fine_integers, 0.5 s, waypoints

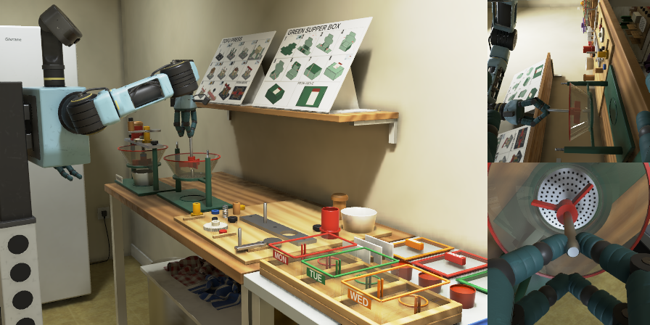R 484 -33 250, 0 0 -100, -77 -63 0, 2, tips 18 -7 130, 19 12 131, -19 4 130, -19 -5 130. L 164 236 155, 21 -98 3, 3 -3 -100, 112, tips 19 66 131, 19 -66 131, -19 -66 131, -19 66 131. Base. Camera -420 -1679 448, 57 81 -16, 82 -57 -1
48394,-3320,25038,28338,-13447,-6,229,1774,-669,13004,1857,1180,13109,-1857,418,12964,-1857,-485,12959,16416,23571,15485,-1960,20642,-21274,11170,1855,6610,13104,1857,-6606,13105,-1857,-6606,13105,-1857,6614,13101,0,0,0

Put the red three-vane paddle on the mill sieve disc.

48351,-3261,24850,28363,-13456,42,0,1794,2233,11099,1857,-3317,9212,-1857,-3425,9307,-1857,3368,9395,16414,23635,15467,-1950,20656,-21260,11170,1855,6610,13104,1857,-6606,13105,-1857,-6606,13105,-1857,6614,13101,1,-1,0
